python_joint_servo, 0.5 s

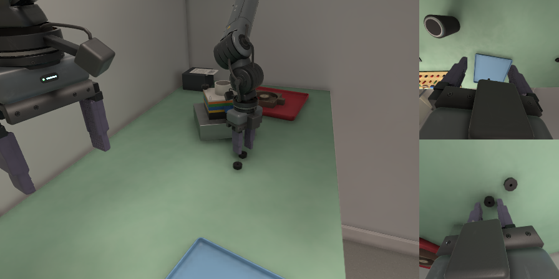R joints 65 18 -127 108 -53 -36 15, 230 -96 39, 0 0 -100, 34 94 0, 36. L joints -61 87 45 139 -80 -14 135, 251 390 269, 0 0 -100, 0 -100 0, 94. Torso joints 745. Base. Camera -56 527 453, 47 -73 -50, -84 -54 -2
right.servo_j([1.132, 0.317, -2.215, 1.878, -0.917, -0.624, 0.269])
right.gripper.move(0.036)
left.servo_j([-1.072, 1.515, 0.779, 2.419, -1.394, -0.237, 2.354])
left.gripper.move(0.094)
torso.move(0.745)
base.move(0.000, 0.000, 0.000)

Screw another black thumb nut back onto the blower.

right.servo_j([1.082, 0.326, -2.209, 1.814, -0.866, -0.629, 0.189])
